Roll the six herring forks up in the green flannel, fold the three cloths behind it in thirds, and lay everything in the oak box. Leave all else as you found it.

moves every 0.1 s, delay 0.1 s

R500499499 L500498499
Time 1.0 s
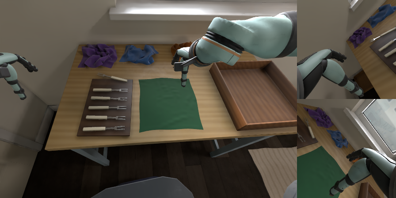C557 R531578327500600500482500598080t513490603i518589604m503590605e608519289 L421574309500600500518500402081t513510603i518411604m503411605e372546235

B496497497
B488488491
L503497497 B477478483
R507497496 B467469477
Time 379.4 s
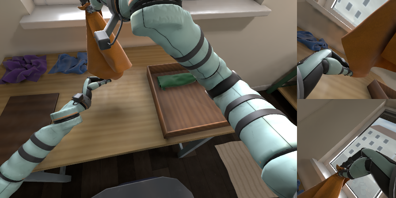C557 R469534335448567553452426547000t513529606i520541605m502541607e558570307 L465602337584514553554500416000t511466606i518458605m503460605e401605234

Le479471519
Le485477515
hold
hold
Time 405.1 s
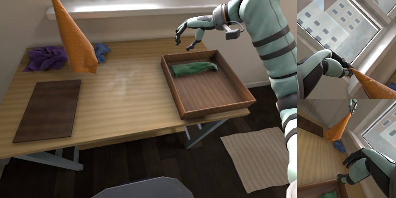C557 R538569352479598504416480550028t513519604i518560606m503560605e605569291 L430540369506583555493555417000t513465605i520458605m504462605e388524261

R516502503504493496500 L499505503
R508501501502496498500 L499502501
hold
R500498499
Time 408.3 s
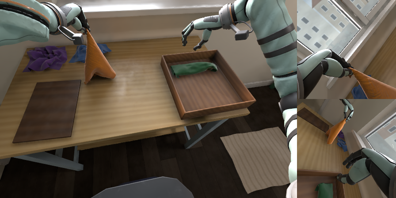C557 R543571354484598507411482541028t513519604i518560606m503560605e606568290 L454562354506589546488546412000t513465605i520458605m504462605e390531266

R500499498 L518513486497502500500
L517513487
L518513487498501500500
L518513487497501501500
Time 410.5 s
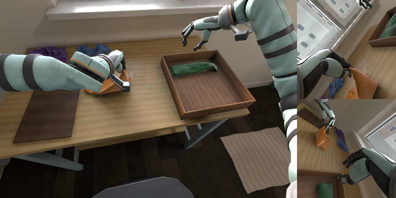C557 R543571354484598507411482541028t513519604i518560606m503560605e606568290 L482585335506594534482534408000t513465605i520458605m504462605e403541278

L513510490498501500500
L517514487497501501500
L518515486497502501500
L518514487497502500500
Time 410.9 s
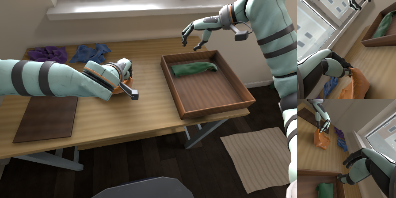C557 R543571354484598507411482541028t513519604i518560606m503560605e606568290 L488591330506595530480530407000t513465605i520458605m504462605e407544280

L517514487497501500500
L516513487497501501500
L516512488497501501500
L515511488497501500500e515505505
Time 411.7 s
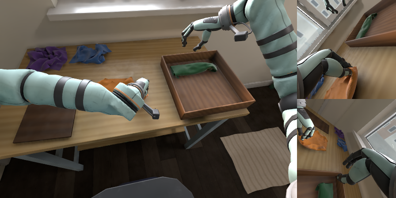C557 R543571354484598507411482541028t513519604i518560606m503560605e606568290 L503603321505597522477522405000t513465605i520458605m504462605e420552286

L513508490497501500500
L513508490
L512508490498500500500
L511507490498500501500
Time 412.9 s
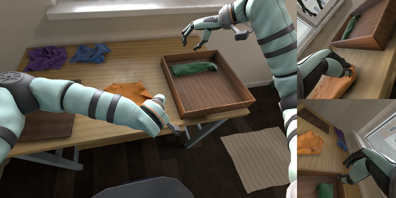C557 R543571354484598507411482541028t513519604i518560606m503560605e606568290 L517613310504599513475514404000t513465605i520458605m504462605e436559288

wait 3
L499499499
hold
hold
L499498499
hold
hold
R490502498500499499500
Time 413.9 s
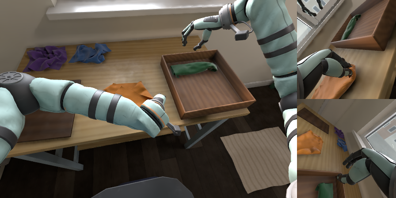C557 R543571354484598507411482541028t513519604i518560606m503560605e606568290 L517613311504599513475514404000t513465605i520458605m504462605e436559288

R480506496500497499500
R469510495499495498500e479509511
R462514494499493498500
R460515494499493498500
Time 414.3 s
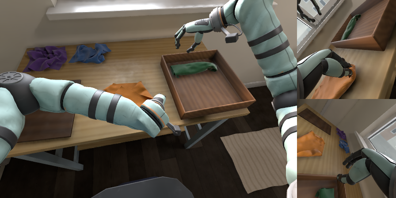C557 R535574353486599506409485537028t513519604i518560606m503560605e601570293 L517613311504599514475514404000t513465605i520458605m504462605e435559288

R461516494500494498500
R462516493500495498500
R462516492500495498500
R463517492500495498500
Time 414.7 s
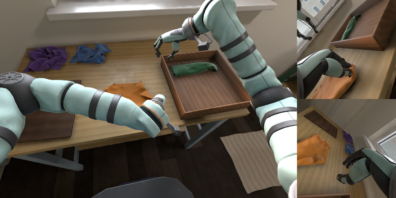C557 R518582351488599503405488529028t513519604i518560606m503560605e591574298 L517613311504599513475514404000t513465605i520458605m504462605e436559288

R463517492500496498500e471511506
R463518492499497498500e469511505
R462519492499497498500
R463519492500497498500
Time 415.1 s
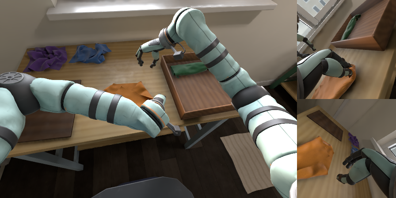C557 R502591348492600501403492523028t513519604i518560606m503560605e579578300 L517613311504599514475514404000t513465605i520458605m504462605e436559288

R465518491500497498500
R468517492500497498500
R473518493500498498500
R480517495
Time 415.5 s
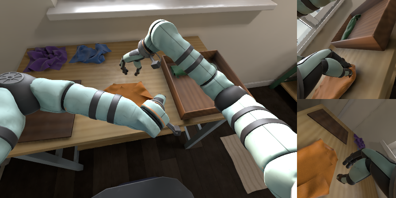C557 R487600345495600500402495518028t513519604i518560606m503560605e567581301 L517613311504599514475514404000t513465605i520458605m504462605e436559288

R485515496501500499500
R489514496
R492512497
R495509498500500500500
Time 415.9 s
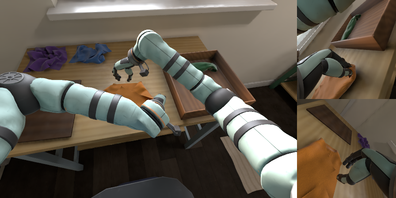C557 R480607343497600501402497517028t513519604i518560606m503560605e561583300 L517613311504599514475514404000t513465605i520458605m504462605e436559288

R498506499
hold
hold
hold
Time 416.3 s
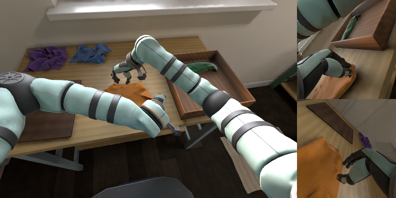C557 R478611343497600500402497517028t513519604i518560606m503560605e560585299 L517613311504599514475514404000t513465605i520458605m504462605e436559288

Re501495503
Re509483510
Re514472515
Re513468515
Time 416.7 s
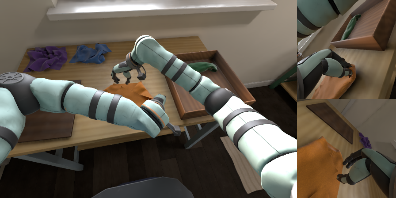C557 R478611343497600501402497517028t513519604i518560606m503560605e562582301 L517613311504599514475514404000t513465605i520458605m504462605e436559288

R500498499e509467513
Re506466512
Re503466510
Re500473507
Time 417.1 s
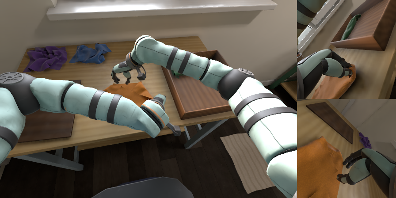C557 R478611343497600501402497517028t513519604i518560606m503560605e567567307 L517613311504599514475514404000t513465605i520458605m504462605e436559288

R501498499
hold
hold
R502498499500503500500t500498500i500501499m500502500 L500498498504500499500
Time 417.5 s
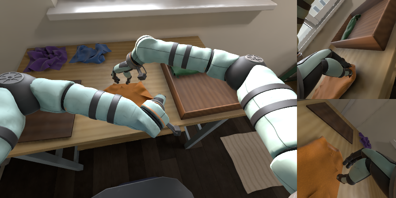C557 R478611343497600501402497517028t513519604i518560606m503560605e568559309 L517613311504599514475514404000t513465605i520458605m504462605e436559288

R505497498500506500500t500497500i500503499m500503500 L499498498508500498500
R509496497500510500500t500495500i500505499m500505500 L499498497512500497500
R511495497500514500500t500497500i500503500m500503500 L499498497515500497500
R511495497500515500500t500495500i500505500m500505500 L499498497515500496500
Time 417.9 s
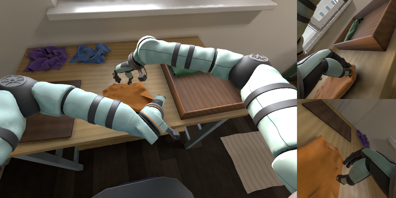C557 R481610343497600501404497526033t513517604i518562605m503562605e571558309 L517613311507597524476525406000t513465605i520458605m504462605e435562287

R510496498500515500500t500497500i500503500m500503500 L500498497513500496500
R510498498500515500500t500495500i500505500m500505500 L499499498511500497500e500507498
R509498497500515500500t500498500i500502500m500502500e506494500 L499499498509500498500
R509498497500516499500t500496500i500504500m500504500 L500498498507500498500
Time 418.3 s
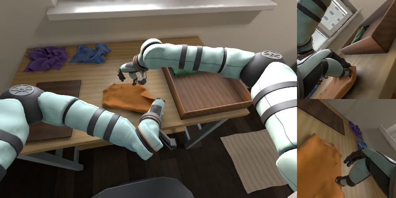C557 R486609342497600501412497548041t513512604i518567605m503567605e577556308 L517612311511590543477544413000t513465605i520458605m504462605e435567286

R508498497500516499500i500502500m500502500 L500498498507500499500
R508499497500516500500t500496500i500503500m500503500 L499499498507500499500
R508500496500516500500t500498500 L499499498506500498500
R507500496500516500500t500497500i500503500m500503500 L500498498505500498500
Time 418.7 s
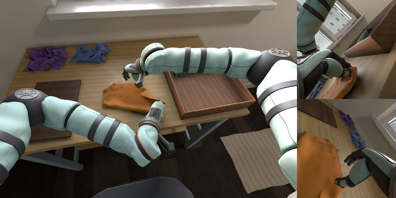C557 R490609341498600502426497568048t512509604i518570605m503570605e579554308 L517612310513584552478554419000t513465605i520458605m504462605e435570285

R506499497500516500500m500502500 L500498498505500499500
R505499497500515500500t500498500m500502500 L499499499504500499500
R505500497500515499500t500498500i500501500 L499499499503500499500
R504500497500513499500
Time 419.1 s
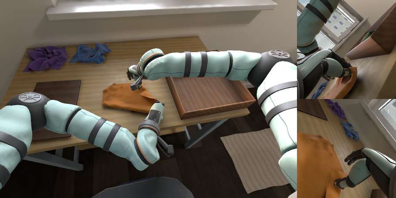C557 R493610341498600502445497583053t512506604i518573605m503573605e579555308 L517612310515580558479560423000t513465605i520458605m504462605e435572284

R503500497500512500500 L500498499501500500500
R503503497500511500500 L500498499501500500500
R502506497500509500500
R501507497500507500500
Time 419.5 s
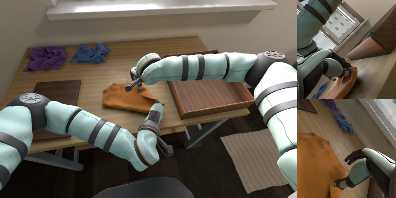C557 R494611340499600502461497592055t512505604i518573605m503573605e578556308 L517612310516579559480561424000t513465605i520458605m504462605e435572284

R500505498500505500500
R500502499
hold
hold
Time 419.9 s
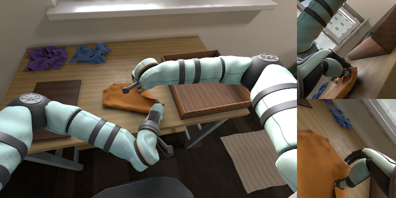C557 R495614339499600502469497595055t512505604i518573605m503573605e576558308 L517612310515579560480561424000t513465605i520458605m504462605e435572284

hold
R499500499t500498500i500502500m500502500
R499502499499500499500
R499503498t501500500i500500501m501500500
R499503498499500499500t500499500i500502500m500502500
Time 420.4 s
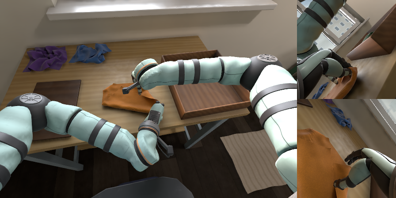C557 R495615339499600502468498595057t512504604i518574605m503574605e576558308 L517612310515579560480561424000t513465605i520458605m504462605e435572284

R500504499t500499500
R500503499499500500500
R500502499i500501500
R500501499
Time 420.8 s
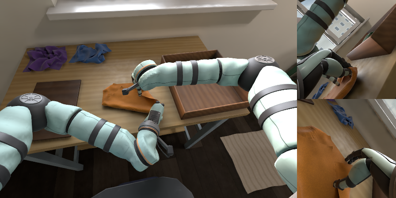C557 R495617339500600500468500595060t513503604i518576605m503576605e575559308 L517612310515579560480561424000t513465605i520458605m504462605e435572284

R500501499
hold
hold
Rt500502500i500498500m500499500
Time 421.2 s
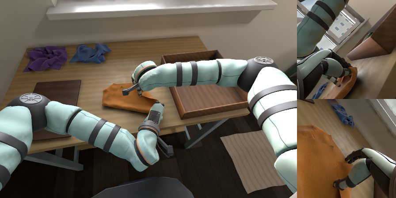C557 R495618339500600500468500595060t512503604i518576605m503576605e575560308 L517612310515579560480561424000t513465605i520458605m504462605e435572284

Rt500506500i500494500m500495500
hold
Rt500506500i500494500m500495500
Rt500505500i500495500m500495500
Rt500505500i500495500m500495500
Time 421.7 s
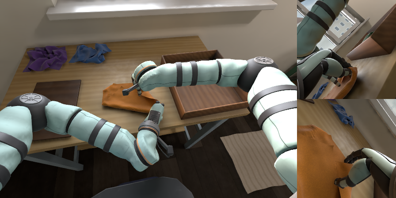C557 R495618339500600500468500595049t513509604i518570605m503571605e575560308 L517612310515579560480561424000t513465605i520458605m504462605e435572284

Rt500504500i500495500m500495500
Rt500504500i500495500m500495500
Rt500504500i500495500m500495500
Rt500504500i500495500m500495500
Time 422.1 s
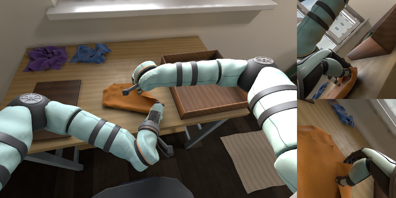C557 R495618339500600500468500595038t513514604i518564605m503565605e575560308 L517612310515579560480561424000t513465605i520458605m504462605e435572284

Rt500504500i500495500m500495500
Rt500504500i500495500m500495500
Ri500496500m500495500
Rt500504500i500495500m500495500
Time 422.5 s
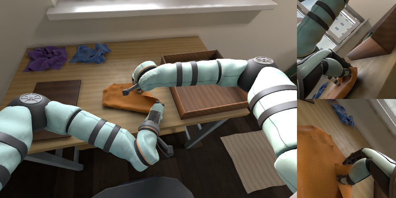C557 R495618339500600500468500595028t513518604i518558605m503559605e575560308 L517612310515579560480561424000t513465605i520458605m504462605e435572284

Rt500504500i500495500m500495500
Rt500504500m500495500
Rt500504500i500495500m500495500
Rt500504500i500495500m500495500
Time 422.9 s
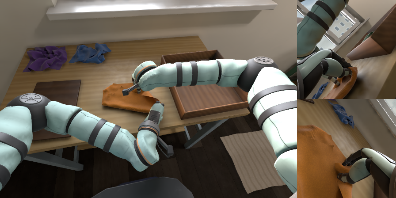C557 R495618339500600500468500595018t513522604i518553605m503553605e575560308 L517612310515579560480561424000t513465605i520458605m504462605e435572284

Rt500504500i500495500m500495500
Rt500504500i500495500m500495500
Rt500504500i500495500m500495500
Rt500504500i500495500m500495500
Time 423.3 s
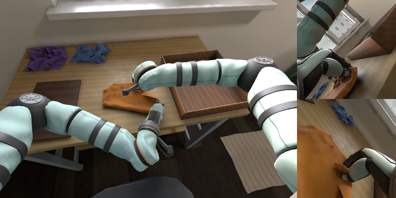C557 R495618339500600500468500595008t513526604i518547605m503548605e575560308 L517612310515579560480561424000t513465605i520458605m504462605e435572284

Rt500505500i500494500m500495500
Rt500505500i500494499m500495500
Rt500505500i500495499m500495500
Rt500505500i500495499m500495500
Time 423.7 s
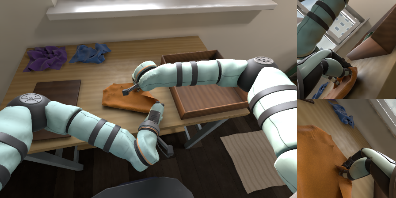C557 R495618339500600500468500595000t513530605i518542606m503542606e575560308 L517612310515579560480561424000t513465605i520458605m504462605e435572284

Rt500507499
Rt500507498i499495498m501497498
Rt501512496i498492497m501495497
Rt501516494i498489495m501493496
hold
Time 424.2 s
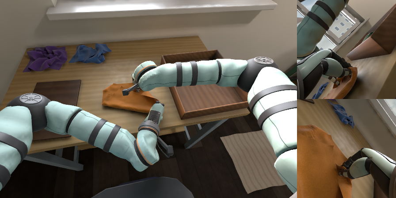C557 R495618339500600500468500595000t513531605i518542606m503541606e575560308 L517612310515579560480561424000t513465605i520458605m504462605e435572284

hold
hold
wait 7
R500496499
R500494499
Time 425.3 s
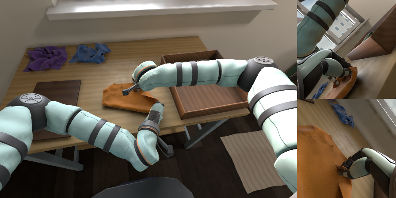C557 R495618339500600500468500595000t513531605i519541605m503541607e575560308 L517612310515579560480561424000t513465605i520458605m504462605e435572284

R500491500
R501488501
R501487502
R501488503
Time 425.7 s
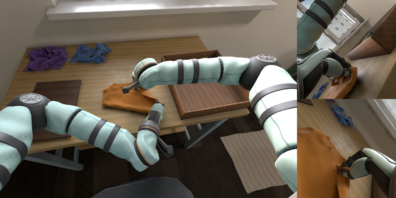C557 R495615340500600500469500595000t513531605i519541605m503541607e576558308 L517612310515579560480562424000t513465605i520458605m504462605e435572284

R502489504
R502489504
R502489505
R502490505
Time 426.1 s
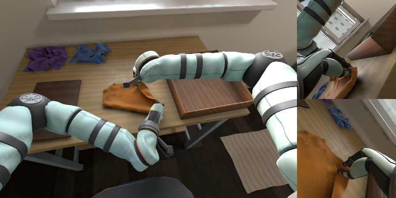C557 R496610342500600500468500595000t513531605i519541605m503541607e577555308 L517612310515579560480561424000t513465605i520458605m504462605e435572284

R502491504
R502493503
R501496502
hold
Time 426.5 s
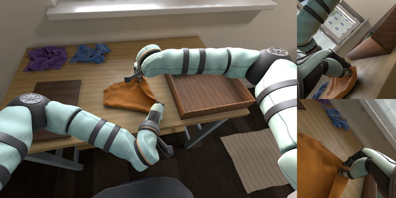C557 R497607344500600500468500595000t513531605i519541605m503541607e578553308 L517612310515579560480561424000t513465605i520458605m504462605e435572284

hold
hold
R499493502502500500500 L495493498e496494502
R499486505503500501500e499492501 L490486497500499500500e491491502
